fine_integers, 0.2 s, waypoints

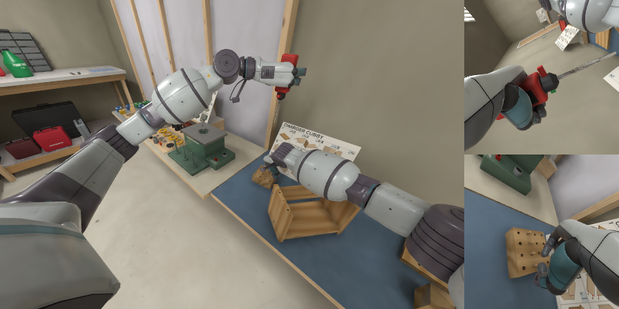R 849 199 851, 19 -19 -96, 70 71 0, 6, tips 24 39 133, 27 77 135, 9 55 93. L 817 175 1348, 93 -35 -10, 34 94 -11, 0, tips 13 -56 140, 27 -38 131, 8 -44 97. Base. Head 33 36. Camera 194 47 1449, 68 44 -59, 54 -84 0
84909,19943,85067,10914,26700,-1518,582,2424,3940,13342,2659,7655,13521,880,5468,9262,81691,17536,134840,2065,16739,-3531,0,1311,-5629,14048,2738,-3813,13092,799,-4375,9730,0,0,0,5712,6329

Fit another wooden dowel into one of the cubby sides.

85201,19673,84063,10946,26768,-1449,564,2421,3938,13294,2659,7665,13517,899,5473,9284,81644,17523,134909,2077,16805,-3519,0,1744,-7491,13275,2675,-3460,12782,852,-3852,9263,-9,6,-1,5689,6335
